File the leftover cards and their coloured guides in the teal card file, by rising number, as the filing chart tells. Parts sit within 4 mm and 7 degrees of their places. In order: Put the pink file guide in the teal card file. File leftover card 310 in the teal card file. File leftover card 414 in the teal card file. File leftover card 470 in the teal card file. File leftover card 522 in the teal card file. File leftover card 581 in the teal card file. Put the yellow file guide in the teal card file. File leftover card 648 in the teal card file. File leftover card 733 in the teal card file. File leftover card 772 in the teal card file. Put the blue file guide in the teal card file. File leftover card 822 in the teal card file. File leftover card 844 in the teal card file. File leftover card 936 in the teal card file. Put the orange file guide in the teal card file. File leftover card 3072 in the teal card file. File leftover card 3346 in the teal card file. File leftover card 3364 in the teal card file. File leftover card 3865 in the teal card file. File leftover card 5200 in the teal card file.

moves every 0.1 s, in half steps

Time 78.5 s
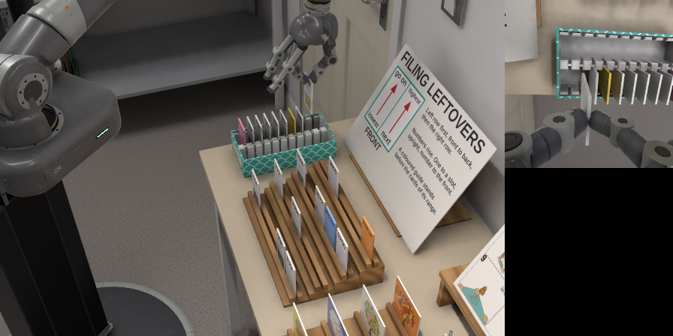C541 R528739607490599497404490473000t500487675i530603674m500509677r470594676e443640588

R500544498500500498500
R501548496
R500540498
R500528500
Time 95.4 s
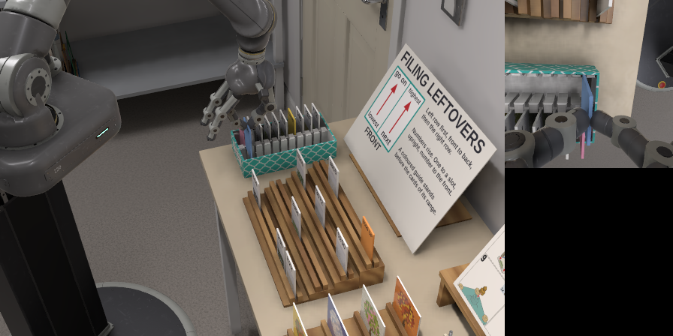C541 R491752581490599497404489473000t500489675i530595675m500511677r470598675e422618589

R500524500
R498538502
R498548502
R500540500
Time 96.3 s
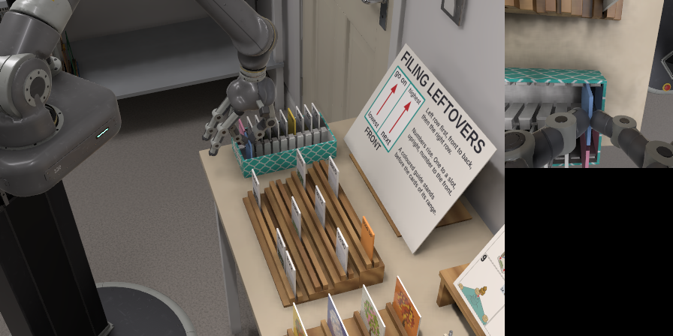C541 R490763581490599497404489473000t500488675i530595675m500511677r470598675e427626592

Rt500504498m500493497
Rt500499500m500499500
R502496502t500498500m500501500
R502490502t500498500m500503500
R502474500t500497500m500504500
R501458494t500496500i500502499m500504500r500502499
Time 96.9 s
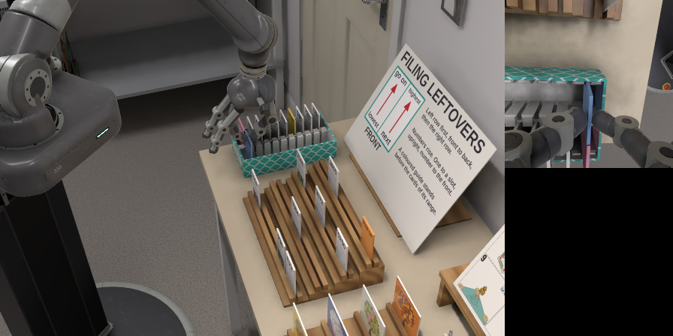C541 R491760581490599497404490473005t500486676i530595675m500514678r470598675e426624591

R505444474t500496500i500511495m500502500r500510494
R511442448t500497500i500516491m500501500r500516490
R518458420t500498500i500520488m500501500r500516490
R520478404i500517488r500516489
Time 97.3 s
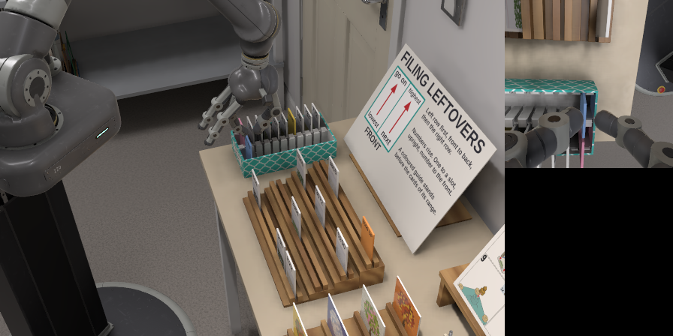C541 R493749571490599497404490473011t500482676i530611667m500516678r470612667e426616585

R523490397t500499500i500513491r500511491
R525496396i500507494r500507494
R525500396i500504497r500504496
R525502396
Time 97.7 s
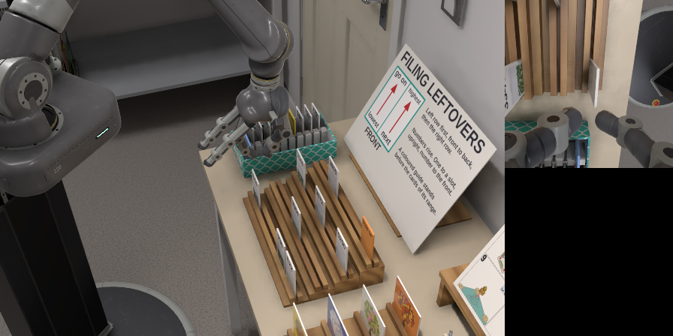C541 R498748547490599497404489473012t500481676i530623658m500517678r470623658e436614575

R523502397i500501499
R522500395r500501499
R522500395
R523502397i500504497
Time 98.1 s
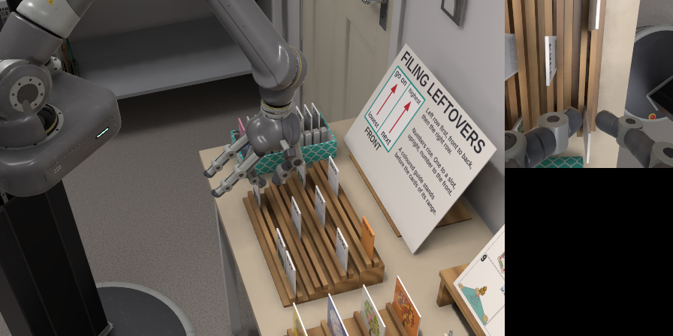C541 R503748524490599497404489473012t500481676i530621660m500517678r470624657e447614565

R523502397
R525502396i500503497
R524502395
R523504397
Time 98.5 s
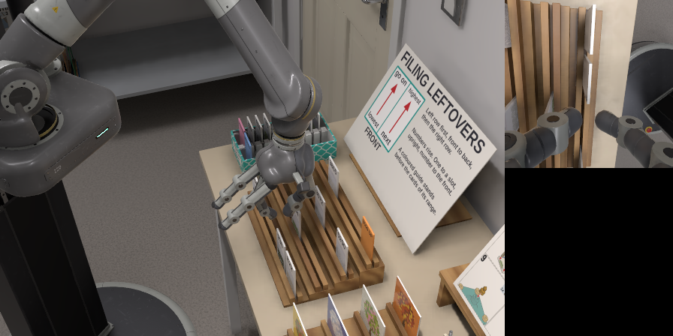C541 R509749501489599497404489473012t500481676i530625657m500517678r470624657e457617552

R520514404
R519526416
R513542446
R505552476
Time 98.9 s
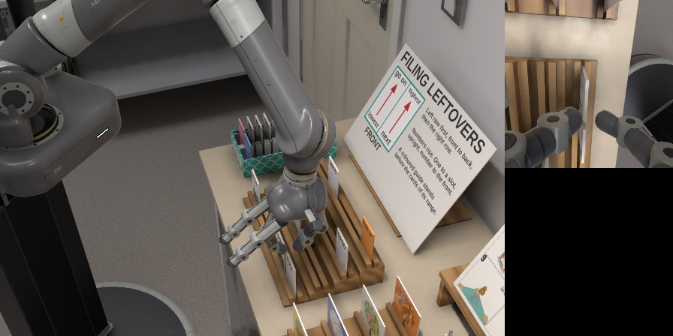C541 R512755483489599498404489473012t500481676i530625657m500517678r470624657e466624540

R501544494
R500528500
R500512502
hold
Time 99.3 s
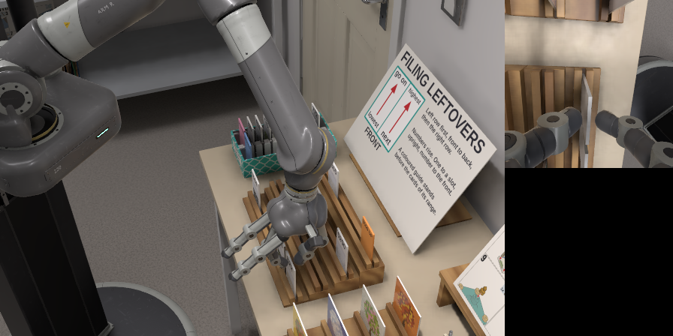C541 R513762482490599497404489473012t500481676i530625657m500517678r470624657e469628539

hold
R498502500t500504500m500497500
R498504500t500505500m500496500
Rm500496500
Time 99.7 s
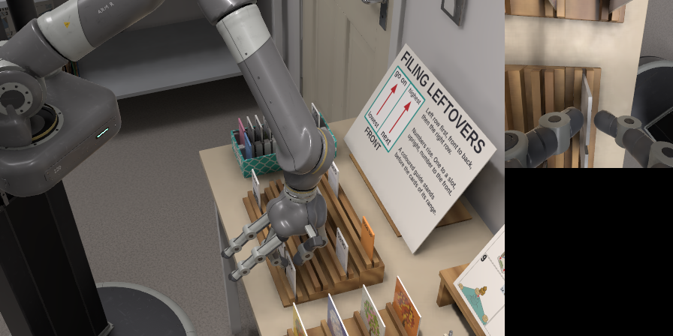C541 R513762482490599497404490473008t500484676i530625657m500515678r470624657e469629539

Rt500505500m500496500
Rt500505500m500496500
R498498500t500505500m500496500
R498486500t500501499i500499501m500497498r500500501
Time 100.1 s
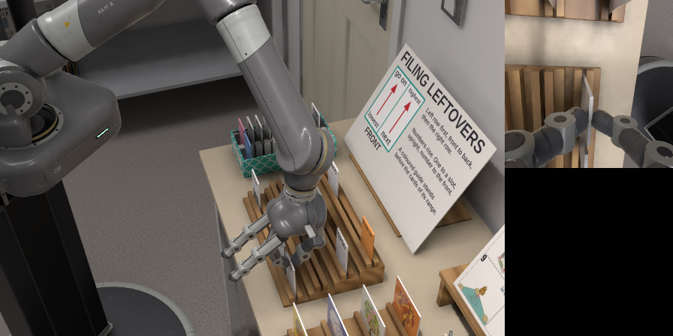C541 R512762482490599497404489473001t500488676i530625657m500512679r470624657e469628539

R500470500t500504498i500495505m500491496r500496504
R500442500t500508496i500493506m500486493r500493506
R500418500i500493506r500493506
R500404500t500509496i500492506m500486494r500492506
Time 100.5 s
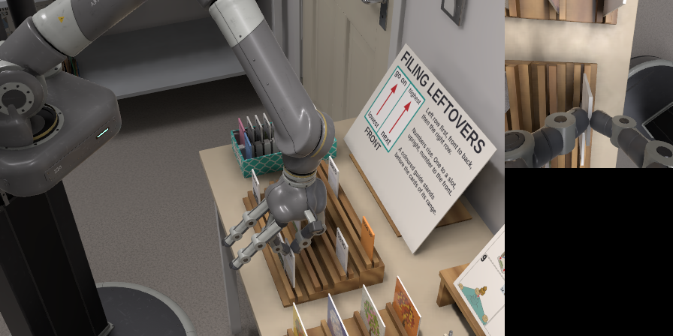C541 R512750482490599497404490473000t500488676i530619662m500510677r470619662e464621541

R499404504i500492506r500492506
R494422528i500492506r500492506
R490442557i500492505r500492505
R485466583i500492505r500492505
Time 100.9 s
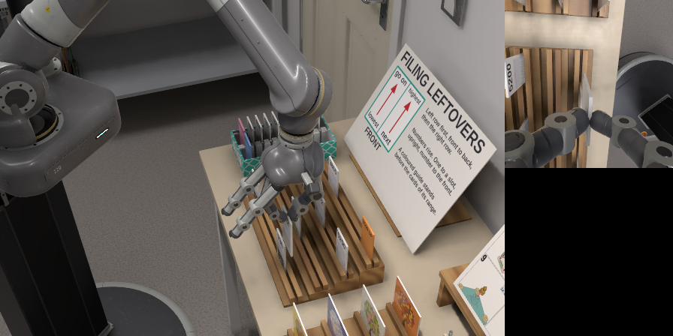C541 R511732489491600497404490473000t500488675i530609669m500510677r470610669e454610545

R483486600i500494504r500492505
R482500604i500493504r500492504e459492558
R482506604i500496502e461498557
R482508604
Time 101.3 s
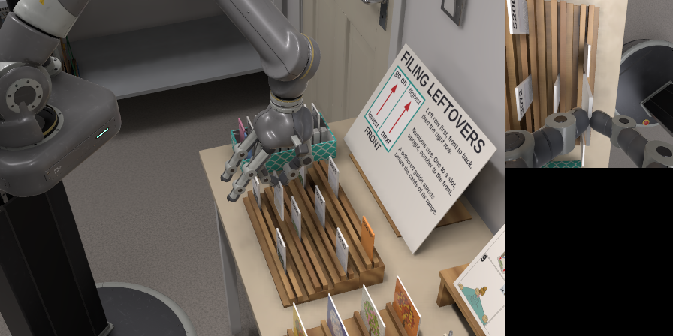C541 R507731511490599497404490473000t500488675i530601674m500510677r470599674e444607558

R482510604i500498501r500496502
R482510604
R482510604
R482508604
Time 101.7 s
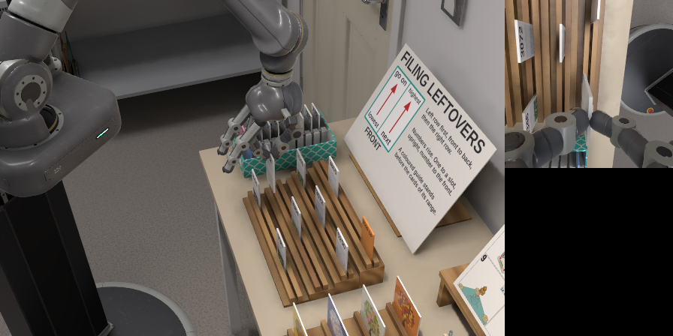C541 R503733535490599497404490473000t500488675i530599675m500510677r470596676e436607568

R480508605
R480510605
R482510604
R484510604
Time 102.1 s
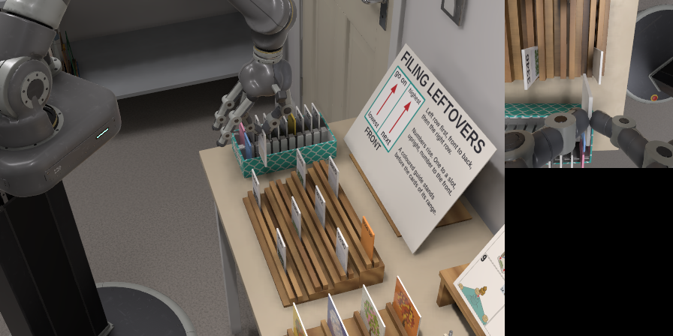C541 R499735559490599497404489474000t500488675i530599675m500510677r470595676e427609578

R483508602
R483508590
R485508573
R491504551
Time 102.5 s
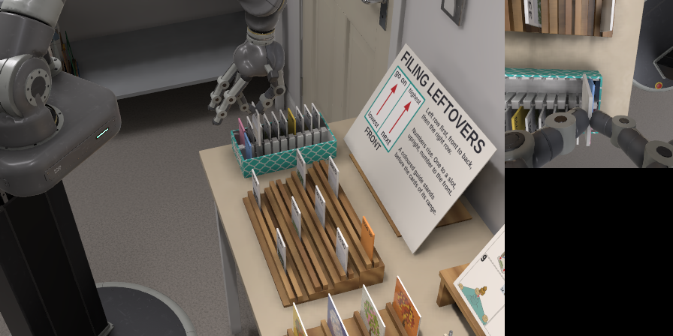C541 R496737579490599497404489473000t500488675i530599675m500510677r470595676e421613585

R494502530
R499500513
R500500502502500500500
hold
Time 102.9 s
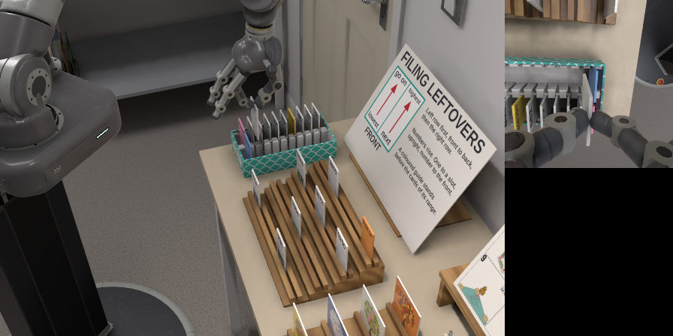C541 R495737583490599497404490473000t500488675i530599675m500510677r470595676e420614586

hold
R500514500
R502532500502500498500
R502544500
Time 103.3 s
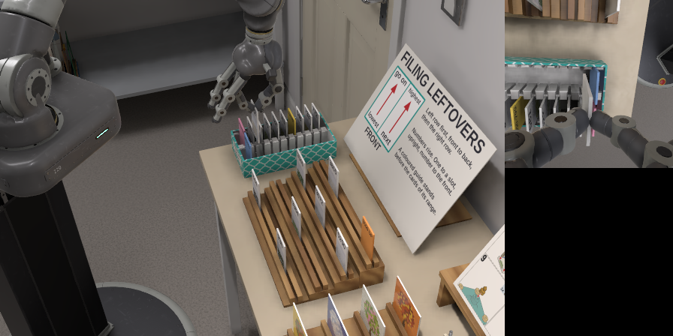C541 R496741583491600498404490473000t500488675i530599675m500510677r470595676e421615587

R500548500
R500540500
R500528500
R501516494
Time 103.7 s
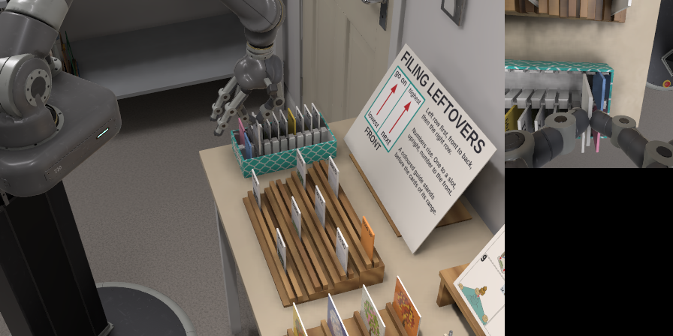C541 R496750583491600498404491473000t500488675i530599675m500510677r470595676e424620589

R502512489
R501518494
R500526500
R501536504498500502500
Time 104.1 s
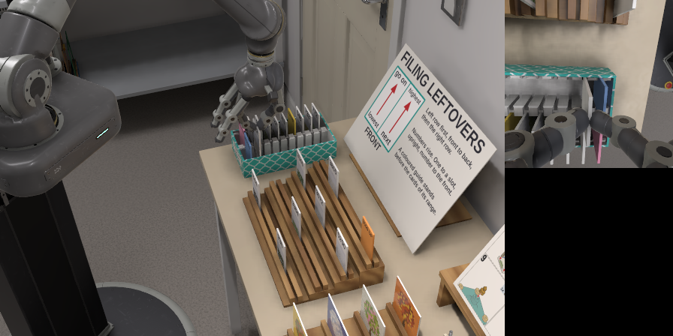C541 R496754582491600498404491473000t500488675i530599675m500510677r470595676e426622590

R501542504
R502538502
R502524502500500500500
R500512500
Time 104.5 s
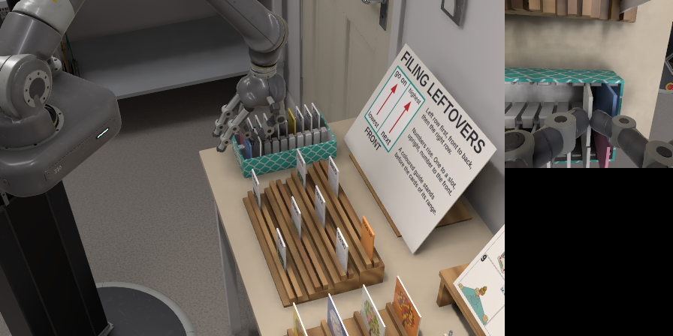C541 R496762583489599497404489474000t500488675i530599675m500510677r470595676e430628592

hold
R500500498
hold
Rt500507497i500499500m500490496r500499500
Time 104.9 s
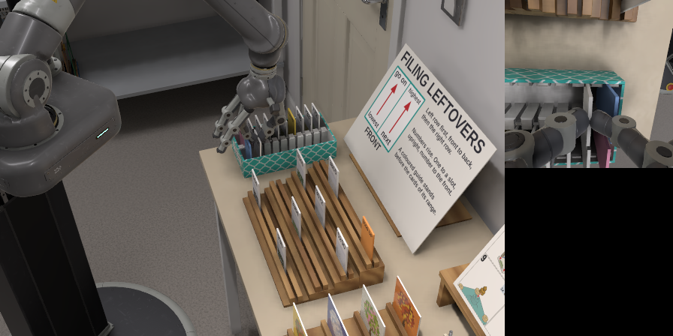C541 R496762582489599497404489474000t500488675i530599675m500510677r470595676e430628592

R500500500t500502499m500497499r500499500
R502500500t500499500i500501500m500501500r500501500
R502496500t500498500i500501500m500502500r500501500
R502490500t500497500m500503500
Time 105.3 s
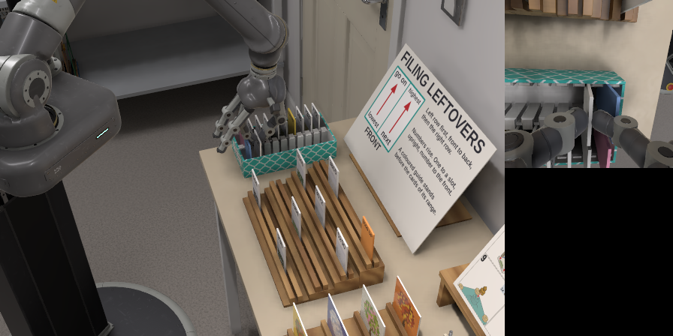C541 R497762583489599497404489474003t500487676i530599675m500513678r470596676e430628592

R502478500t500496500m500503500
R501462496m500503499
R499450476t500496500i500509494m500502500r500511494
R496446452i500517489r500517490
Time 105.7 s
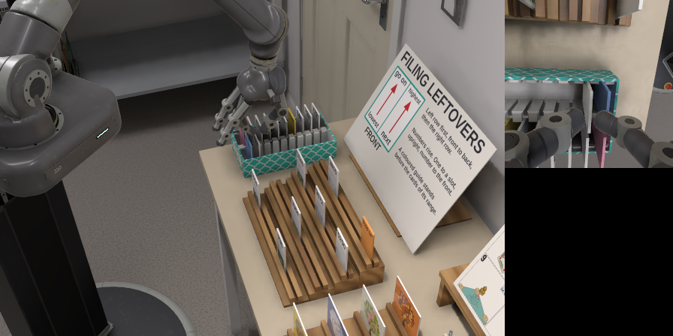C541 R497755580490599497404489474010t500483676i530601674m500516677r470598675e428623589

R497456427i500519487r500520487
R496472413i500515489r500516489
R496488405i500510492m500501500r500512491
R496500407i500506495r500508494
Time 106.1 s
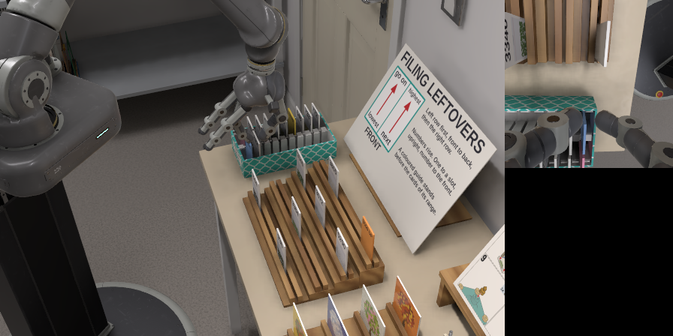C541 R496748562490599498404490473012t500481676i530621660m500516678r470620661e430615581

R496520413r500505496e532502479
R498538425i500502498
R498550453
R500552480
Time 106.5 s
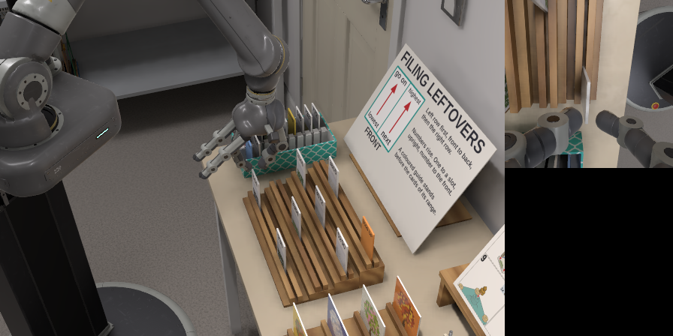C541 R495755546489599498404489473013t500481676i530624657m500517678r470625657e438617577

R499540494500500498500
R500524498
R500510500
hold
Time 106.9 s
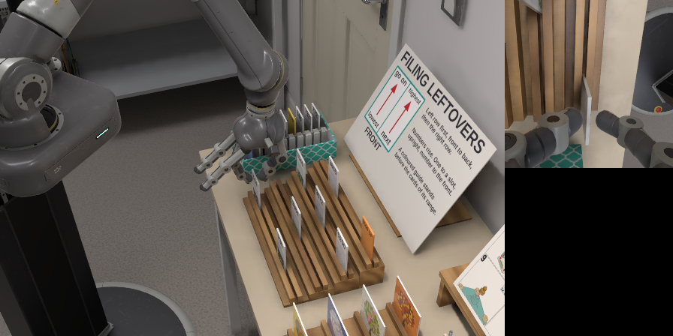C541 R495761545490599497404490473013t500481676i530625657m500517678r470625657e441621578

R498500500
hold
R500500500
hold
Rt500504500m500496500
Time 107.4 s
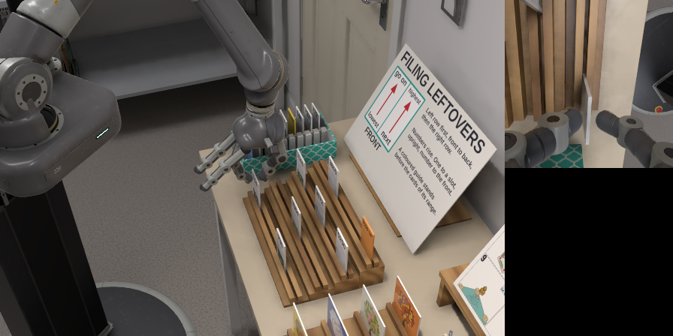C541 R495762546490599497404490473013t500481676i530625657m500517678r470625657e441621578

R500502500
Rt500504500m500496500
R500502500500500502500t500504500m500496500
Rt500504500m500496500
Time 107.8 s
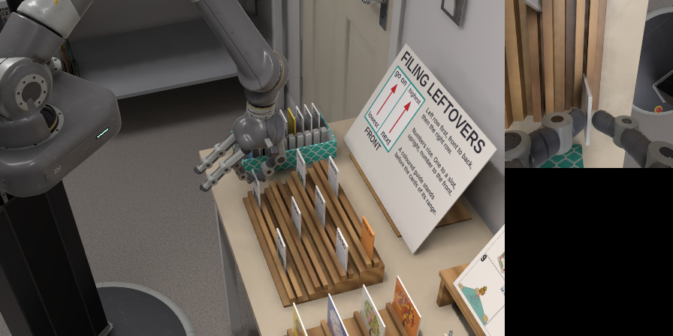C541 R495762546490599497404489473004t500486676i530625657m500513678r470625657e441621578

Rt500504500m500496500
R498492500t500501499m500498499
R498482500t500504498i500497503m500493497r500498502
R500462502t500507496i500493506m500488494r500494505
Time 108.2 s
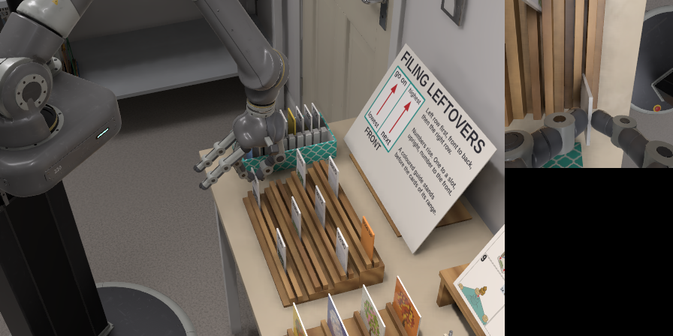C541 R495760546489599498404489473001t500487676i530624657m500511678r470624657e441620577

R502438508t500508496i500493506m500486494r500491508
R504426526i500492506r500492507
R507426550t500508497i500492506r500492506
R510438574i500492506r500492506
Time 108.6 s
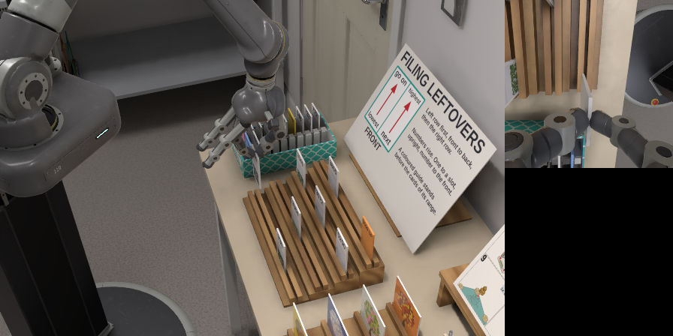C541 R496745552490599498404490474000t500488675i530615665m500510677r470614666e432612577

R513452587i500492505
R514464593i500492505r500498501
R514472595500500500500i500492505
R513482587i500492505
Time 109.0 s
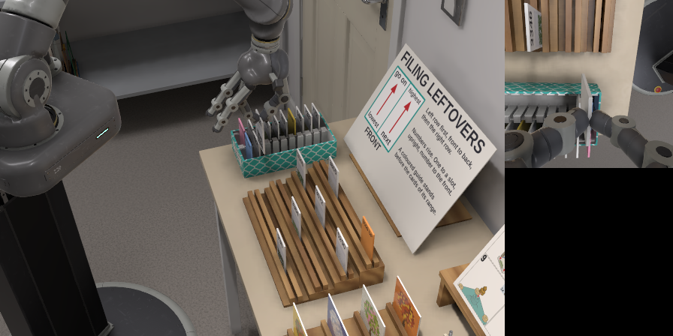C541 R499736572490599497404489474000t500488675i530605671m500510677r470607670e424612582

R512494573i500492504r500497502
R507506552i500495502r500495503
R504514528
R502512510i500497501r500498501
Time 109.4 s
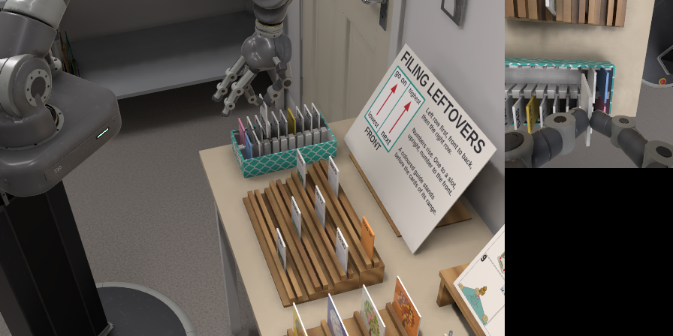C541 R501737584489599497404489474000t500488675i530597675m500510677r470604673e424616586

R500506502r500498501
hold
hold
hold
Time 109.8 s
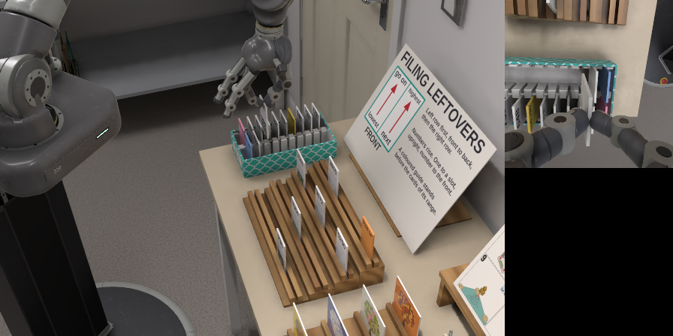C541 R501738584490599498404489474000t500488675i530595676m500510677r470602674e424616587

R500514500
R500530500
R500544502r500498501
R500548502
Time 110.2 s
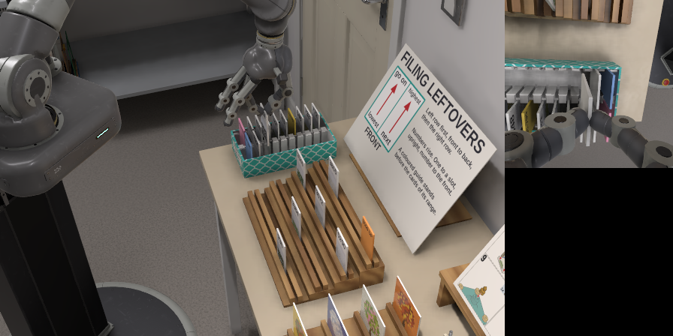C541 R501745585489599497404489473000t500488675i530595676m500510677r470601674e426620588

R498540500
R500528498
R501516494
R502514489
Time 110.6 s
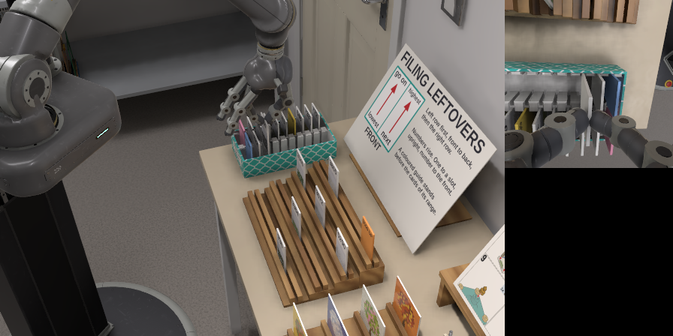C541 R501751584490599498404489474000t500488675i530595676m500510677r470600674e428623589

R501518494
R500524502
R501534504498500502500
R502542502
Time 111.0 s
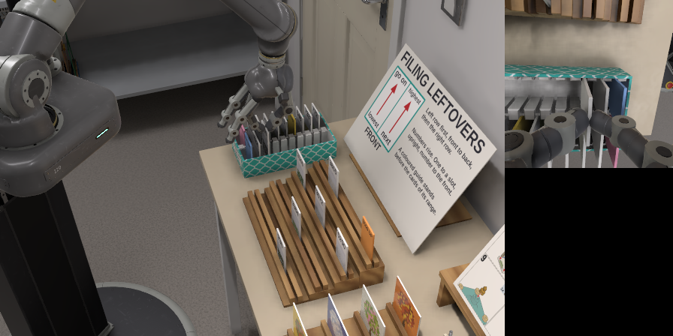C541 R501758584488599497404488474000t500488675i530595676m500510677r470600674e431627590

R502538502500500502500
R500526502500500502500
R500512500
hold
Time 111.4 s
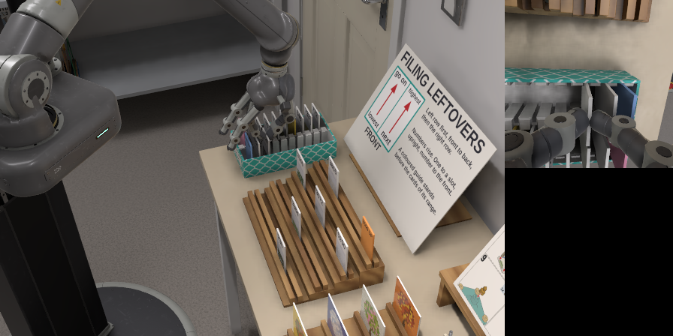C541 R501762584487599497404487474000t500488675i530595676m500510677r470600674e433632591

hold
Rt500506498m500490496r500499500
R502500500t500502499m500497499
R504496499t500499500m500501500r500501500
R502490500t500498500m500502500
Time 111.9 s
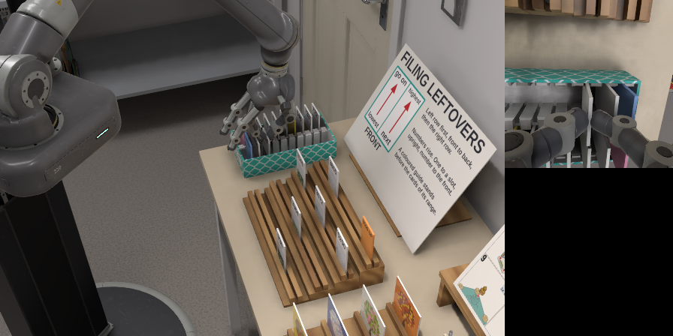C541 R502762584487599497404487474001t500487675i530595676m500512678r470600674e434632591

R502474500t500497500m500503500
R501458494t500496500r500499500
R502444471t500496500i500508496m500503500r500506496
R503440446t500497500i500516491r500512493
